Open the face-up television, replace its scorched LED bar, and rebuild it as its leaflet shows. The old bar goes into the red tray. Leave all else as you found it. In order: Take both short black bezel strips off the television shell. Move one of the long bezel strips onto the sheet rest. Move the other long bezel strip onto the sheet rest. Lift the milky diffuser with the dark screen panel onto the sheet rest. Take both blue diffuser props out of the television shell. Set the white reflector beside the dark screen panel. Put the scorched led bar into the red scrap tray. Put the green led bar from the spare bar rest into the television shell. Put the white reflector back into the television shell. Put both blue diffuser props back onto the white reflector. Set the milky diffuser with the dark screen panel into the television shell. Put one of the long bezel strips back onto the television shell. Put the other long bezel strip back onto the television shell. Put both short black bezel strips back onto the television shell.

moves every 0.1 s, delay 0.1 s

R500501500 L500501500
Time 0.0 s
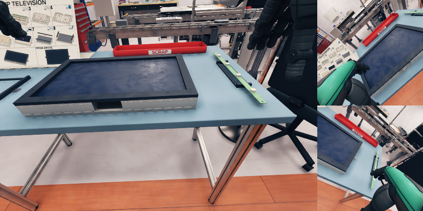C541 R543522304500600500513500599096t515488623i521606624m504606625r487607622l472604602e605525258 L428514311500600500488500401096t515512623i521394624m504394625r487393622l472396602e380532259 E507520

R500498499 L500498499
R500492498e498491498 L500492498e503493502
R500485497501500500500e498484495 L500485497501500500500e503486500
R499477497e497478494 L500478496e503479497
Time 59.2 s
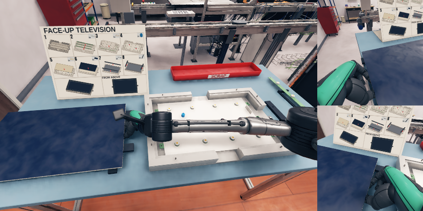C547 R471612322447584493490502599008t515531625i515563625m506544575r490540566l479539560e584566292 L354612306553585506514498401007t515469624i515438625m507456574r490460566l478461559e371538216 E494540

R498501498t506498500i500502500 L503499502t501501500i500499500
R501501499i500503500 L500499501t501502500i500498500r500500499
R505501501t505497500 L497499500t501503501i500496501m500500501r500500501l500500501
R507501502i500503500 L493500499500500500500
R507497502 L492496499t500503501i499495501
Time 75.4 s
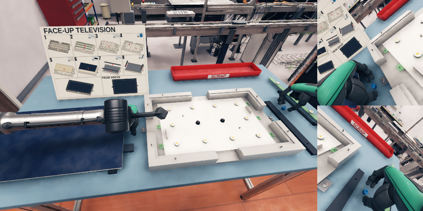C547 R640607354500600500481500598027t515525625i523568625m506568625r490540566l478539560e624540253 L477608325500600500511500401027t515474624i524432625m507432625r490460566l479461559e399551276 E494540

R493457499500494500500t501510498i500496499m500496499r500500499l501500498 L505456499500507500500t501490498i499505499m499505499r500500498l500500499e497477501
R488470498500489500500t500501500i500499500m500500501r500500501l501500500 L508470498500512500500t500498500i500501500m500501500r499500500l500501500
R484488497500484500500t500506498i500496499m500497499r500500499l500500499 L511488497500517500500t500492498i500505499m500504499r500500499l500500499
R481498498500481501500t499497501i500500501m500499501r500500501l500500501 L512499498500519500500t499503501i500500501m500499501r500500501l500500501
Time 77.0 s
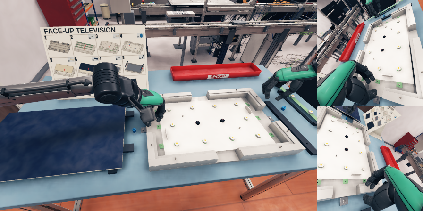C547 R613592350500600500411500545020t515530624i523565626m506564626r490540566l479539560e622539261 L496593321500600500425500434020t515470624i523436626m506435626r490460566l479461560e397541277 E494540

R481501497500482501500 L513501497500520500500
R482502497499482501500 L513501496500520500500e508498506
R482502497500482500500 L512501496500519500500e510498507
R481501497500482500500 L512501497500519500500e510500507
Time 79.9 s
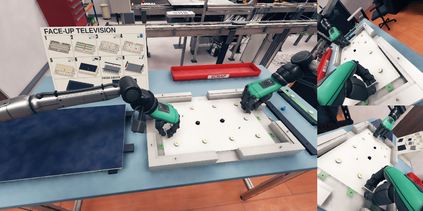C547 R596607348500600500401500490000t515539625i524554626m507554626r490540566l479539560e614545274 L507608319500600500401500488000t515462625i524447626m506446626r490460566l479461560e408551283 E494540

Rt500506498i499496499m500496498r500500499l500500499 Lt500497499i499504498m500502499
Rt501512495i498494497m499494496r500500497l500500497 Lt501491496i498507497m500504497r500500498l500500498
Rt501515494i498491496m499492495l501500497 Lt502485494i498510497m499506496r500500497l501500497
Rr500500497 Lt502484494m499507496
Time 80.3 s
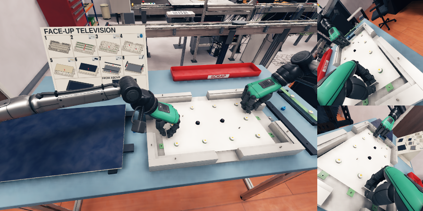C547 R596607348500600500401500490000t515541624i523554625m506554626r490540565l479539558e614545274 L507608319500600500401500488000t515461624i524448626m506447625r490460565l478461559e408551283 E494540

Rm499491496r500500497l501501498 Li498510496r500500497l501499497
Ri498492497r500500497l501500498 Lr500500497
Rm499492496r500500497l500500498 Ll500500498
Rr500500497l500500498 Lr500500497l500500498
L500501500500500500500
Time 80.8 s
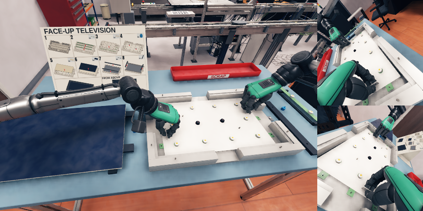C547 R596607348500600500401500490000t515541624i524553625m506553625r491540560l479539555e614545274 L507608319500600500401500488000t515460624i525449626m506448625r490460561l479460555e408551283 E494540

Rr500501497l500501498 Lr500499497l500499498
R500499500 L500500499
R500497500 L500497499
R500493500r499501499l500501498 L500493500r499499498l500499498
R500488500 L500488500e499490502
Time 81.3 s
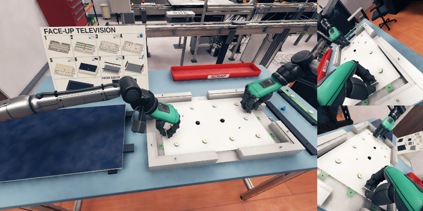C547 R596607348500600500401500490000t515541624i524553625m506553625r491541557l479541552e614545273 L507608319500600500401500487000t515460624i525448626m506448625r490459558l479459553e408551283 E494540

R500478500 L500479500e498485502
R497471499r500501499 L496471499r500498499
R481473497 L481472497
R464481495 L464481494
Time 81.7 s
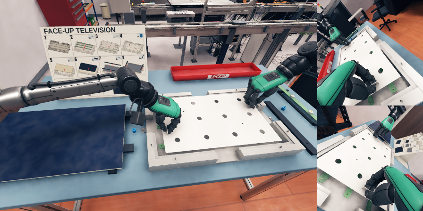C547 R595598348500600500401500490000t515541624i524553625m506553625r490542557l478541551e615543272 L507599319500600500401501487000t515460624i525448626m506448625r490458556l478458551e407546283 E494540

R451490493e503494497 L451490493
R446496493 L446498492
R445501492 L444501492e465496465
R445501492 L445501492e468494463
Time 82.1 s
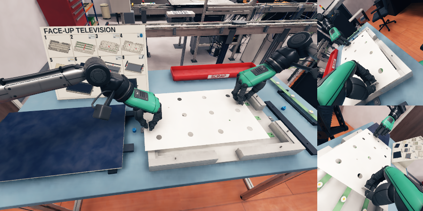C547 R575592345500600500401500490000t515541624i524553625m506553625r490542556l478541551e616541271 L486593316501600501401501487000t515460624i525448626m506448625r490457556l478458551e390544269 E494540

R445502492 L445501492e472496462
R445502492 L445502492e475496461
R445502492 L445501492
R445501493 L445501493
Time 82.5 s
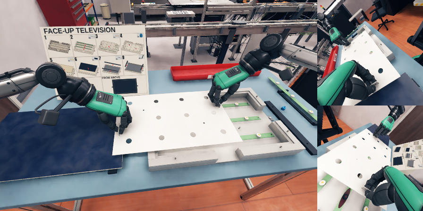C547 R555593343500600500401500490000t515541624i524553625m506553625r490542556l478541551e614541274 L466593313501600501401501487000t515460624i525448626m506448625r490457556l478458551e381543256 E494540

R444501492 L445502493
R444501492e483500519 L445501493
R445502492e480498521 L445501492
R445502492e477499522 L445501492
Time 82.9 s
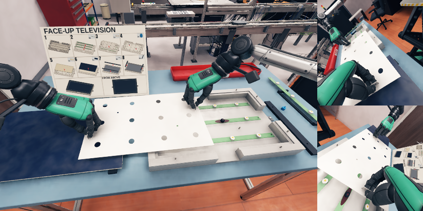C547 R529593339500600499401500490000t515541624i524553625m506553625r490542556l478541551e606542284 L440593310501600501401501487000t515460624i525448626m506448625r490457556l478458551e373540237 E494540

R445502492e475500522 L445501492i496511496m500506497
R444501493e471500523 L445501493
R444501493t501513495i498491496r500501500e469499522 L445501493
R445501493e466499521 L445501493
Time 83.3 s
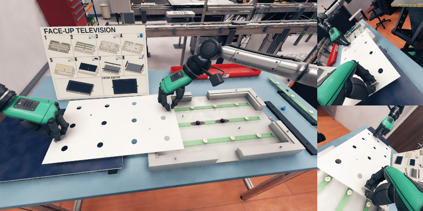C547 R506593337500600499401500490000t515541624i524553625m506553625r490542556l478541551e594542293 L417593306500600501401500487000t515460624i524448626m506448625r490457556l478458551e371538226 E494540

R445501492e464498520 L445501492
R445502492e461498519 L445502492
R445503492e458498517 L445501492
R445502493e457498514 L446502493
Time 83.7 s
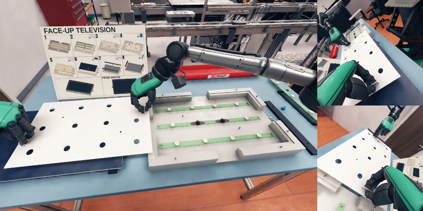C547 R483592334500600499401500490000t515541624i524553625m506553625r490543556l478541551e578541301 L394593303500600501401500487000t515460624i524448626m506447625r490457556l478458551e371537221 E494540

R451507494e459501510 L451507493
R459515494e465504507 L460514494
R476522497 L476521497
R492527499 L492526499
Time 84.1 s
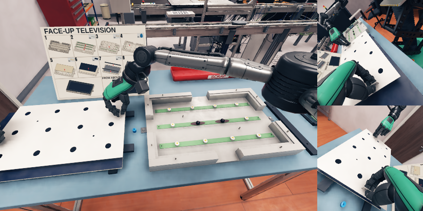C547 R464596331501600500401500490000t515541624i524553625m506553625r490543556l478541551e564543304 L375597300500600501401500487000t515460624i524448626m506448625r490457556l478458551e371538223 E494540

R500523500 L500521500
R502518500 L502515500
R501510500 L501508500
hold
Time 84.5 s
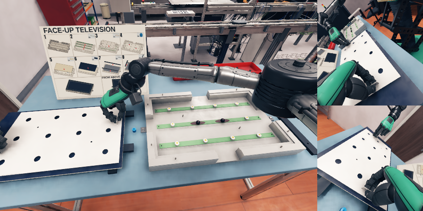C547 R463603331500600500401500490000t515541624i524553625m506553625r490543556l478541551e563546304 L374604300499600500401499487000t515460624i524448626m506448625r490457556l478458551e371538223 E494540

hold
Rt501510497i498493498m500495498 Lt501488496i498508497m500504498
R500501500t500503499i499498499m500498499 L500501500t500496499i499503499m500501499
Rt500499500i500501500m500501500 L500500500t500501500i500499500m500499500
R500501500t500499500i500501500m500501500 Lt500501500i500498500m500499500
Rt500498500i500502500m500502500 Lt500502500i500498500m500498500
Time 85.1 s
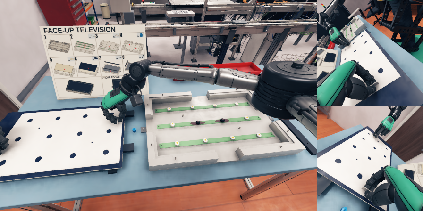C547 R464604331500600500401500490000t515539624i524554625m506554625r490543556l478541551e563547304 L375604300499600500401499487000t515462625i524447626m507446625r490457556l478458551e371539224 E494540

R500500500t500498500i500502500m500503500 Lt500502500i500498500m500498500
Rt500494500i500506500m500507500r500499501l500499501 L501500500t500505500i499493500m500494500r500501501l500501501
R500500500t500492500i500508500m500508500r500498504l501497503 Lt500509500i499489499m500491500r500501502
Ri500507500r500499503l500498505 Lt500507500i500491499r500502506l501502505
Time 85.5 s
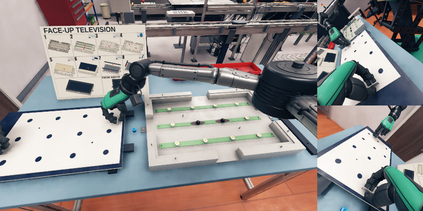C547 R464604331500600500401500490011t515534624i524559625m506561625r490542557l478540552e563547304 L375604300499600500401499487011t515466625i524441626m507441625r490458557l478459552e371539224 E494540

R500500500r500499507 L500500500r500501504l501501504
R500498500t500498500i500502500r500499505l500500503 L500498500l501502504
R500494500m500501500r500499505l500501503 L500495500r500502503l501502503
R500488499l500501503 L500488499r500502503
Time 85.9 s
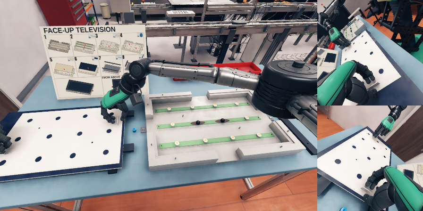C547 R464603331500600500401500490018t515530624i524564625m506564625r490540564l478539556e563546304 L375603300499600500401499487020t515471625i524436625m507436625r490459561l479461556e371538223 E494540

R500481499r500500502l501500502 L500481499r500501503l500500502
R500477500l501500501e502485501 L500477500r500500502
R501476500l501500501 L500478500l500499501
R501486500l500500501 L500486500r500499502l500499501
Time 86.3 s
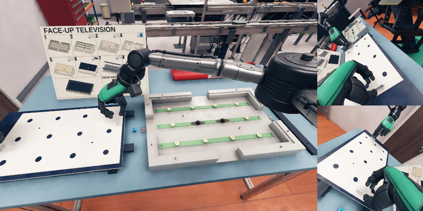C547 R463595331500600500401500490019t515530624i524564625m506564625r490540566l479539559e564543304 L375595300499600501401499487020t515471625i524436625m507436625r490461564l479462558e371537222 E494540

R500495500
Ll500500501
hold
hold
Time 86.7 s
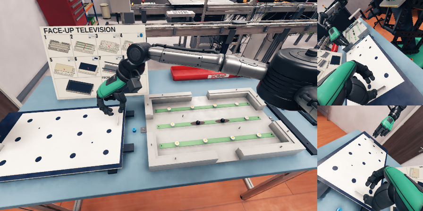C547 R464592331500600500401500490019t515530624i524564625m506564625r490540566l479539559e564541304 L375593300499600501401499487020t515471625i524436625m507436625r490460566l479461559e371537222 E494540

B500495500
B500486500
B501476501
B502466501
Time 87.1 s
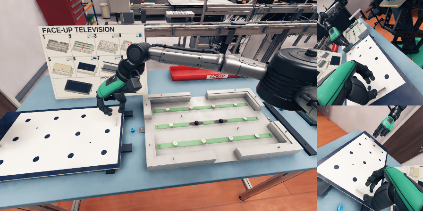C547 R464592331501600500401501490019t515530624i524564625m506564625r490540566l479539559e565541305 L375593300500600501401500487020t515471625i524436625m507436625r490460566l479461560e372537222 E494540

B502457500
B502449500
B502443501
B502437502
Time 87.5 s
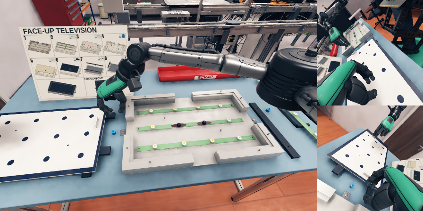C547 R464592331500600500401500490019t515530624i524564625m506564625r490540566l479539559e562541304 L375593300499600501401499487020t515471625i524436625m507436625r490460566l479461560e369537222 E494540

B502433501
B503431501
B503430501
B503431501
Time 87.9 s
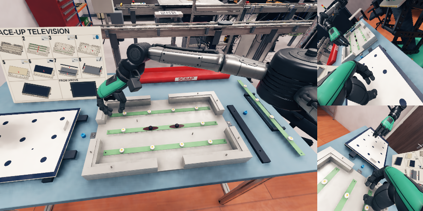C547 R464592331500600500401500490019t515530624i524564625m506564625r490540566l479539559e564541304 L375592300499600501401499487020t515471625i524436625m507436625r490460566l479461560e371537222 E494540

B502434501
L500501499 B502438501
B502443501
B502450501
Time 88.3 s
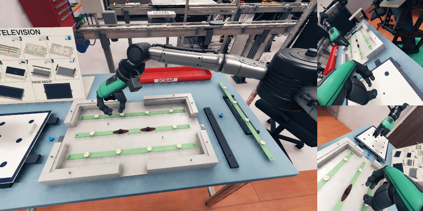C547 R463592331500600500401500490019t515530624i524564625m506564625r490540566l479539559e564541304 L375592300499600501401499487020t515471625i524436625m507436625r490460566l479461560e371537222 E494540

B501458501
B501467500
B501477500
B501488500
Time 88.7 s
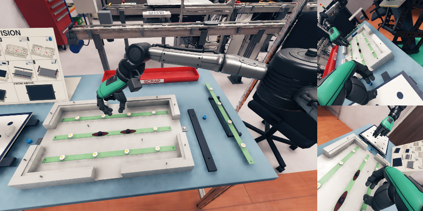C547 R463592331500600500401500490019t515530624i524564625m506564625r490540566l479539559e563541304 L375592300499600500401499487020t515471625i524436625m507436625r490460566l479461560e370537222 E494540

hold
hold
hold
hold
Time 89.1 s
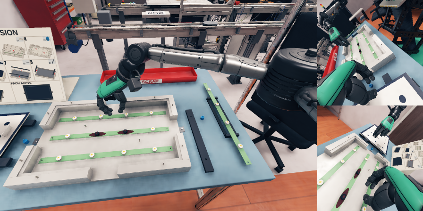C547 R464592331500600500401500490019t515530624i524564625m506564625r490540566l479539559e565541304 L375593300499600500401499487020t515471625i524436625m507436625r490460566l479461560e372537222 E494540

hold
hold
hold
hold
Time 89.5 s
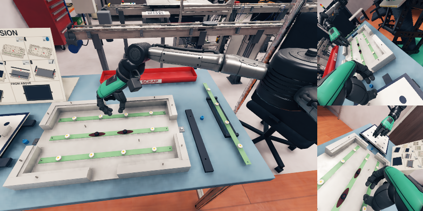C547 R464592331500600500401500490019t515530624i524564625m506564625r490540566l479539559e564541304 L375593300499600501401499487020t515471625i524436625m507436625r490460566l479461560e371537222 E494540

Lt500501500i500498501
Lt500509502i499488503m499506496
Lt500524502i496474502m498518477
Lt500535499i493466498m499520461
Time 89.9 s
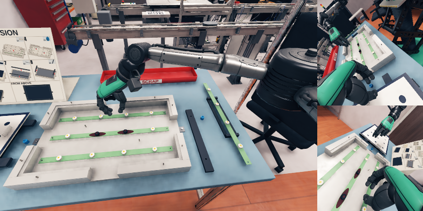C547 R464592331500600500401500490019t515530624i524564625m506564625r490540566l479539559e564541304 L375593300499600501401499487031t515480626i523424628m506444619r490460566l479461560e371537222 E494540

Lt501533497i494471496m499512457
Lt500521496i494483496m501503472
Li497493498m501501490
Lm501500496
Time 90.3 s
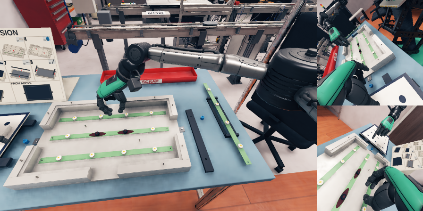C547 R464592331500600500401500490019t515530624i524564625m506564625r490540566l479539559e564541304 L375593300499600501401499487071t515511623i516395624m506457576r490460566l479461560e371537222 E494540

hold
hold
Rt500498501i500502501m500499500
Rt500490502i499513503m500492494
Rt500475502i498527502m499481477
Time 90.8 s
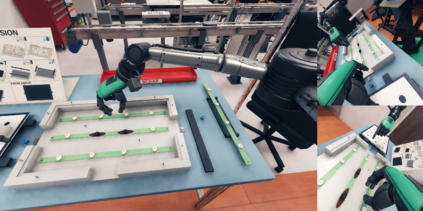C547 R464592331500600500401500490023t515527625i524567626m506562624r490540566l479539559e564541304 L375593300499600501401499487072t515512623i515394624m506456574r490460566l479461560e371537222 E494540

Rt500465500i494534499m500480461
Rt500467497i495529496m500488458
Ri494517496m501496475
Rm501499490
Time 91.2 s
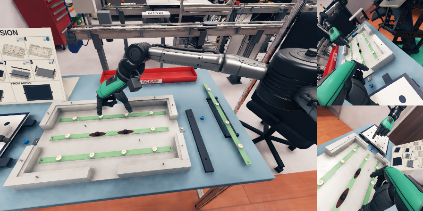C547 R464592331500600500401500490068t515491624i518604625m506543579r490540566l479539559e564541304 L375593300499600501401499487072t515512623i515394624m506456574r490460566l479461560e371537222 E494540

Rm500501495
hold
R502501499500503500500t500505501i499495501 L503501501500498500500t501489502i500505502
R505501499500507500500t500511502i499489502 L507501502500493500500t501484502i500511502
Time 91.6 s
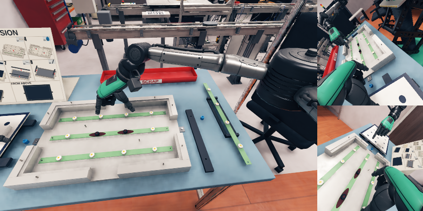C547 R464592331500600500400500491071t515489623i515605624m506544574r490540566l479539559e565541304 L375593300499600501401499486070t515511623i515395624m506456574r490460566l479461560e371537222 E494540

R508501498500511500500t500513501i499488501 L512501503500489500500t500484501i500511501
R510500497500513501500t500513500i500487500 L514500504500486500500t500489500i500512500
R511500497501515501500t500510500i500489500 L515500504501485499500t499490500i499510500
R512501498501515500500t500511500i500488500 L515501504501485499500t500488500i500512500
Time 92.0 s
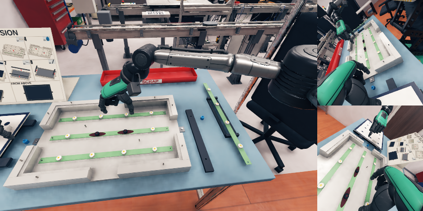C547 R467592331499600500400499506049t515503624i515590625m506544574r490540566l479539559e569539304 L380592302499600500404499471047t515494625i515409625m506456574r490460566l479461560e371536219 E494540

R511501498500515500500t500513500i500487500 L516502505500486500500t500487500i500512500
R511501497500515500500t500512500i500488500e514487496 L515501505500485500500t500490500i500511500
R511501498500515500500t500510500i500488500 L515501505501485500500t500491500i500512500
R511501498500515500500t500509500i500495500 L515501505501485499500t500502500i500502500
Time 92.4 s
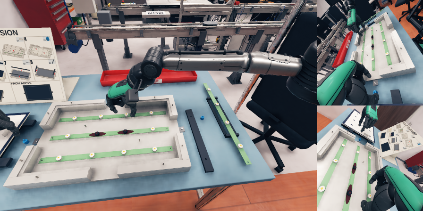C547 R472592330499600501405499531026t515518625i515574625m506544574r490540566l479539559e577534302 L387593304500600501414500448024t515480625i515425626m506456574r490460566l479461560e372534213 E494540

R510501497500515500500t500507500i500495500 L516501505501485499500t500496499i500506499m500500499r500500499l500500499
R511501497500516500500t500501499i500496499 L515500505501485500500t500499500i500503500m499500500r499500500l501500500
R511501497500516500500t501505498i501489498m500500498r500500498l500500499 L515501504500486500500t500495500i500505500m500500501r500500501
R511501498501515500500t501500500i500499500m500500501r499500500l500499500 L515501504500485500500t500499500i500501500m500500501r500500501
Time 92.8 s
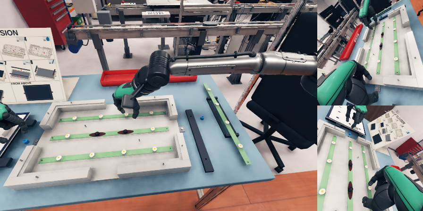C547 R476592329499600501413499549018t515523624i515569625m506544574r490540566l479539559e580533301 L392592306500600501425501433020t515478624i515429625m506457574r490460566l479461559e372533210 E494540

R511501498501515500500t501506499i501496499m501500500r500500499l500500499 L515501505501485500500t501491498i501508498m500500499r500500499l500499499
R511501498500515500500t500498501i499504501m500500502r500500501l500500501e507495497 L515501505501485500500t500498499i500503499m500500499r500500499l500499500
R511501497500515500500t500501500i500499500e504495498 L515501505500485500500t500493499i500507499m500500498r500500498l500500499
R510501497500515500500t500505499i500494499m500500498r500500499l501500499 L515501505500485500500t500490498i501510498m500500497r500500497l500500497
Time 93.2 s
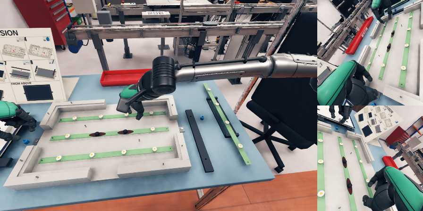C547 R481592328499600502425498567014t515526624i516567625m506543574r490540565l478539559e583532299 L399593308500600502441501419012t516472623i516434624m506457573r490460565l479461559e372532208 E494540

R511502497500515500500t500502500i500499500m500501500r500500501l501500500 L515502505501485500500t501488497i502512497m500500497
R511500498500515500500t499499501i499503501 L514501505501485500500t499506501i499494501m500500502r500500502l500500501
R511501498500515500500i499505501m500500501r500500501l500500501 L515501505500485500500m500500502r500500502l500500502
R510501498500515500500 L515501505500485500500t499511503i498489503
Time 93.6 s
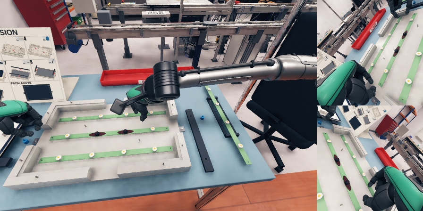C547 R486591327499600503444497583015t515526624i515568625m506544574r490540566l479539559e585532298 L405592311500600502462502407009t515470623i516435624m506457573r490460565l479461558e372532209 E494540

R510502497500515499500t500499500 L515501505501485500500m500500501r500500501l500500501
R511501497500515499500 L515501505501485499500
R511501497501515500500e499496500 L515500505501485499500
R511501498501515500500e498496500 L515500505501484500500
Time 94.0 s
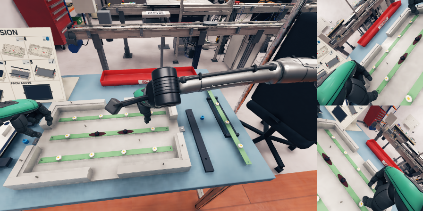C547 R490592326499600503463497593016t515525624i515568625m506544574r490540566l479539560e585532298 L412592313500600503482503402016t515475625i515431626m506457574r490460566l478461559e372533212 E494540

R510501498500515500500e497497501 L515501505500484500500
R510502497500515500500e496499502 L515502505500485500500
R510509498500514500500 L513507505501486500500
R508519499500511499500 L511518504501489500500
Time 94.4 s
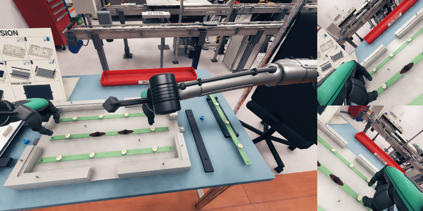C547 R494592325499600504482496598016t515525624i515568625m506544574r490540566l479539560e584532299 L417593315500600503501503400016t515475625i515431626m506457574r490460566l478461559e371535217 E494540

R506527499500507499500 L508528502500493500500
R503530499 L504531501500496500500
R501524499500501500500 L501523500
R500512500 L500512499
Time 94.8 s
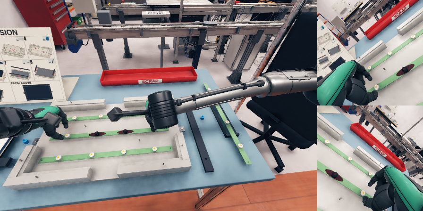C547 R496602324500600504490496599016t515525624i515568625m506544574r490540566l479539560e583537299 L420603315500600503511503401016t515475625i515431626m506457574r490460566l478461559e371539223 E494540

hold
R500501499
L500501500
R500504500 L500503501
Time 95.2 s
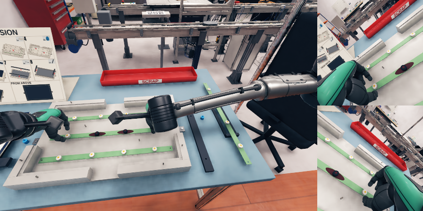C547 R496604324500600504491496599016t515525624i515568625m506544574r490540566l479539560e582538300 L420605315500600503511503401016t515475625i515431626m506457574r490460566l478461559e371540224 E494540

R499508500e498499501 L500508501
R499511500e498500501 L500511500
R500510500 L500510500
R501507500 L500506500
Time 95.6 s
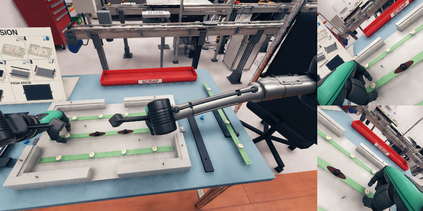C547 R496607324500600504490496599016t515525624i515568625m506544574r490540566l479539560e582539300 L420607316500600503511503401016t515475625i515431626m506457574r490460566l478461559e371541224 E494540

hold
L500502500
R500501500t500503500i500498500 Lt500495500i500503500
Rt500506500i500496500 Lt500493500i500506500
Ri500496500 Lt500493500
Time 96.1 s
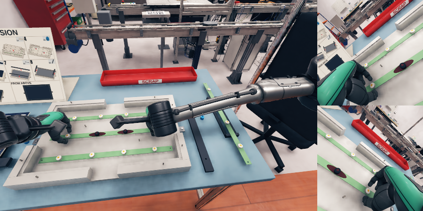C547 R496608324500600504491496599013t515527624i515566625m506543574r490540566l479539560e581540300 L420608316500600503511503401012t515472625i515434626m506457574r490460566l478461559e371541225 E494540

Rt500505500i500495500 Lt500494500i500506500
Rt500504500i500495500 Lt500494500i500506500
Rt500504500i500495500 Lt500494500i500506500
Rt500505500i501495500 Lt500498499i500503499
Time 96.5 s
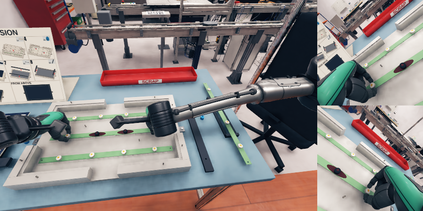C547 R496608324500600504491496599005t515533625i515561626m506543574r490540566l479539560e581540300 L420608316500600503511503401003t515467625i515439626m506457574r490460566l478461559e371541225 E494540

Rt500501500i500499500 Lt501494498i501506498m500500499r500500499
Rt501505498i501495498m500500499r500500499l500500499 Lt501492497i502508497m500500497r500500497l501500497
Rt501507497i501493497m500500497r500500497l500500497
Rl501500497 Lt501491498i501508498m500500497r500500497
Rt501508498i501493498m500500497r500500497 Lm500500497r500500497l501500498
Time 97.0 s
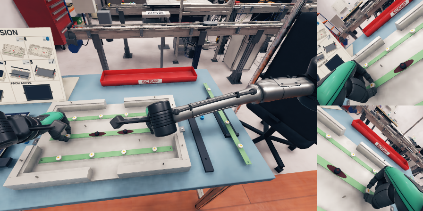C547 R496608324500600504491496599003t515534624i516560625m506544572r490540564l479539558e581539300 L420608316500600503511503401002t515466625i516440626m506457571r490460563l479461557e371541224 E494540

Rm500500497r500500497l501501498 Lm500500497l500500498
Rm500500497r500500497l500500498 Lm500500497r500500497l500500498
hold
R500500500i501492498m500500497r500500497l500500498 L500500500m500500497r500499498l500499498
R500495500 L500495500
